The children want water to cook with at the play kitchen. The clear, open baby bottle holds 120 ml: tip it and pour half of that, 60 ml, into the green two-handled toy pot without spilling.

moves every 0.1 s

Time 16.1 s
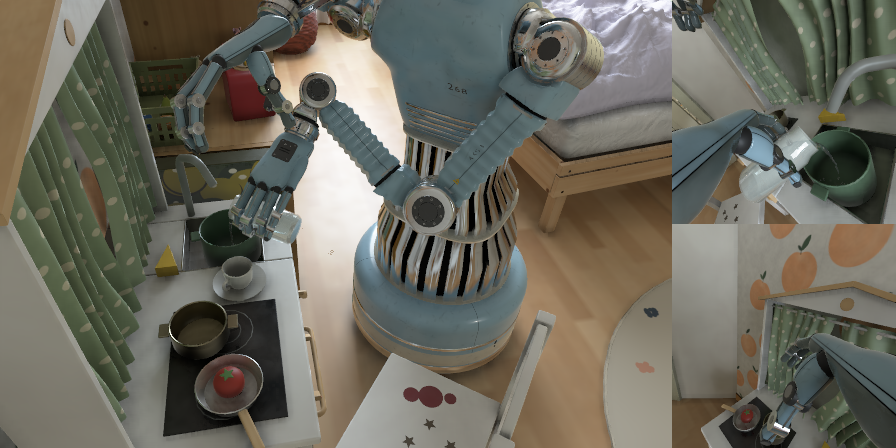C540 R469586400525586455420492440108t516523626i525655627m507655627r489656622l472656603e449529505 L463652436485599506540501592051t521442630i530374630m508375628r487376625l470355605e542644433

L499498501498500496500e497499513
L499498501498500496500e497499511
hold
hold
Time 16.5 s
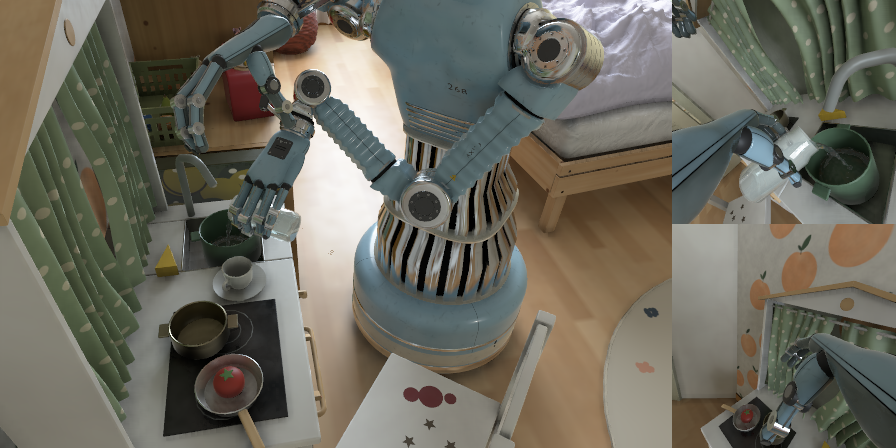C540 R469586400525586455420492440108t516523626i525655627m507655627r489656622l472656603e449529505 L463652436490599504540501592051t521442630i530374630m508375628r487376625l470355605e541644438

hold
hold
hold
hold
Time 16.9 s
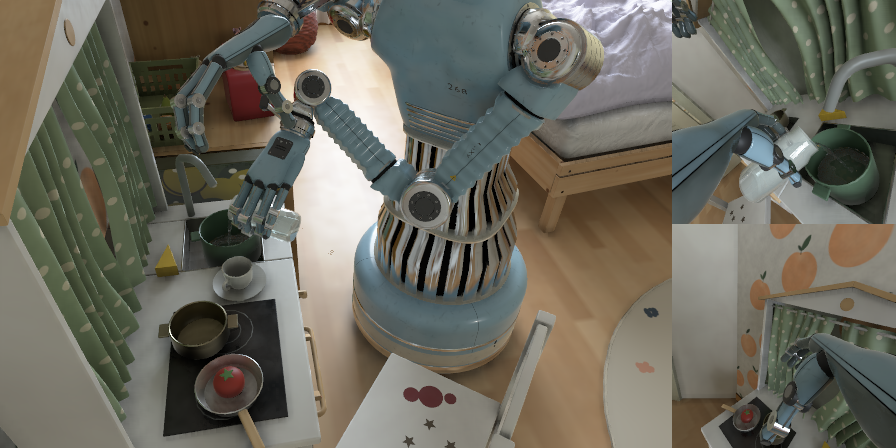C540 R469586400525586455420492440108t516523626i525655627m507655627r489656622l472656603e449529505 L463652436489599504540501592051t521442630i530374630m508375628r487376625l470355605e541644438

hold
hold
hold
hold
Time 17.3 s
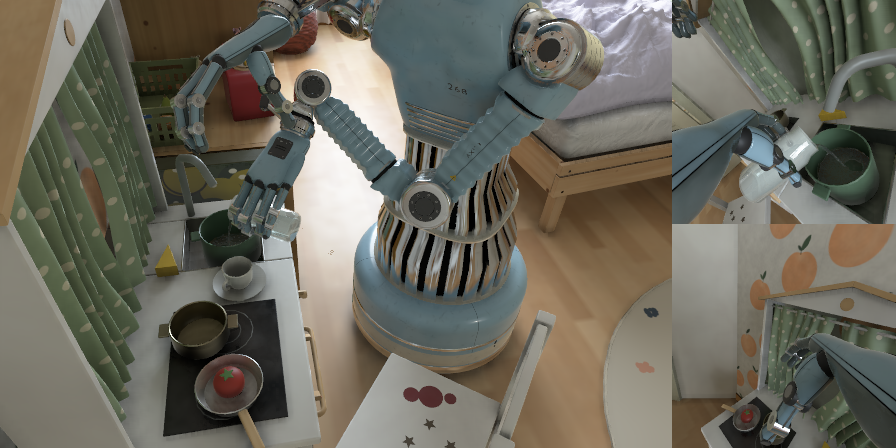C540 R469586400525586455420492440108t516523626i525655627m507655627r489656622l472656603e449529505 L463652436489599504540501592051t521442630i530374630m508375628r487376625l470355605e541644438

hold
hold
hold
hold
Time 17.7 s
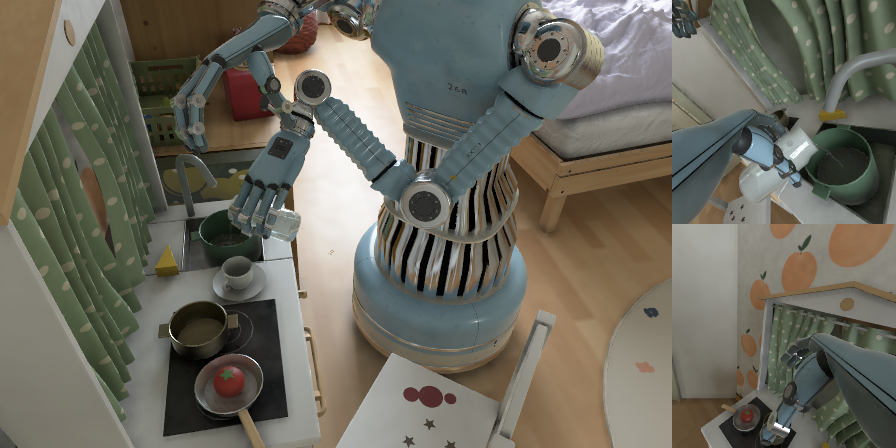C540 R469586400525586455420492440108t516523626i525655627m507655627r489656622l472656603e449529505 L463652436489599504540501592051t521442630i530374630m508375628r487376625l470355605e541644438

hold
hold
L502500500501500503500
L503500500502500506500e508504493
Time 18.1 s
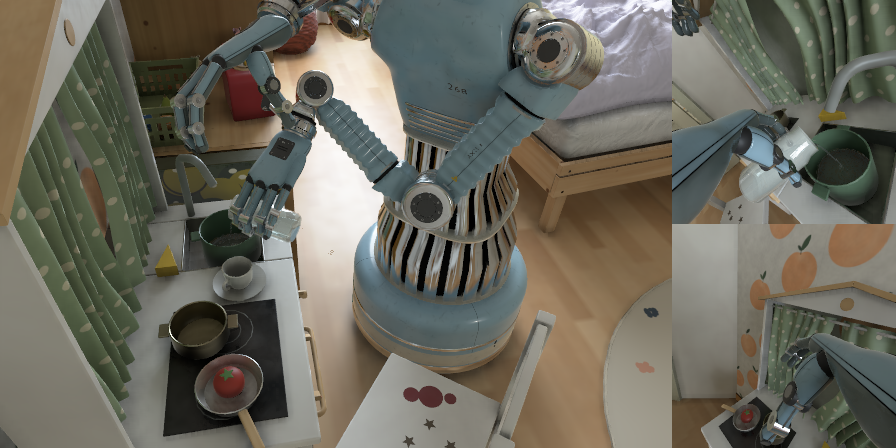C540 R469586400525586455420492440108t516523626i525655627m507655627r489656622l472656603e449529505 L463652436488599504540501592051t521442630i530374630m508375628r487376625l470355605e542645438

L503500499503500509500e509504486
L503500499504500511500e511504482
L503501499505500511500e512504481
L503501499505500511500e512503481
